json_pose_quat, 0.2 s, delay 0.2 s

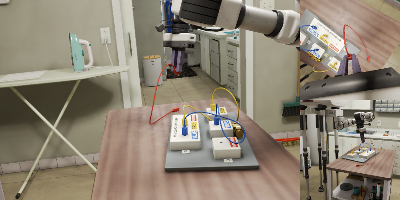R 600 -267 202, 18 15 -97, 64 -77 0, 12. Base. Camera 762 861 420, -5 -96 -27, -99 8 -9
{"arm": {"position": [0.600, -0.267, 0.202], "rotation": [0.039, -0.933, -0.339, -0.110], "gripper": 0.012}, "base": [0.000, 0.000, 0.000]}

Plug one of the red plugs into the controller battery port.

{"arm": {"position": [0.596, -0.204, 0.196], "rotation": [0.100, -0.868, -0.446, -0.193], "gripper": 0.000}}
